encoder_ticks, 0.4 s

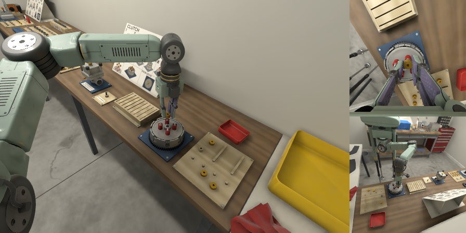R joints -68 107 85 100 73 92 -110, 709 136 121, 0 0 -100, 97 -23 0, 19. Torso joints 618. Base. Camera 378 -246 547, 52 54 -66, 76 -64 8
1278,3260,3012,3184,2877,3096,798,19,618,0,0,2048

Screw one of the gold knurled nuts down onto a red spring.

1278,3255,3019,3189,2884,3090,796,13,618,0,0,2048
